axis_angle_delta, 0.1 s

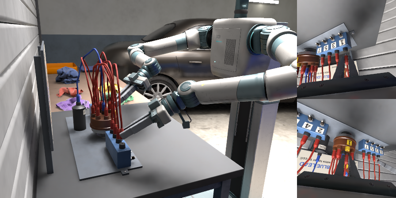R 702 -2 156, 79 28 -54, -34 94 0, 14. L 745 265 128, 79 -29 -55, 34 94 0, 14. Base. Camera 964 982 471, -38 -88 -28, -92 39 2

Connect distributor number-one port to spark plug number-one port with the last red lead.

right position: 0.0 -0.1 -0.5; gripper: 0.0
left position: -0.2 0.0 -0.4; rotation: -0.81 0.57 -0.14 0.1; gripper: 0.0
base: 0.0 0.0 0.0
